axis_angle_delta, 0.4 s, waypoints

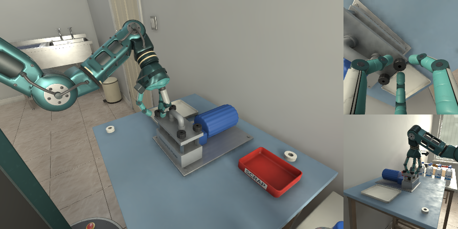R 356 347 138, 0 0 -100, -88 48 0, 37, tips 0 -26 152, 23 13 152, -23 13 152. Base. Camera 591 -112 435, -32 79 -52, 94 33 -6

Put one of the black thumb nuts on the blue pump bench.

position: 0.0 0.0 0.0; gripper: 2.9; thumb: 0.0 0.4 0.0; index: -0.3 -0.2 0.0; middle: 0.3 -0.2 0.0
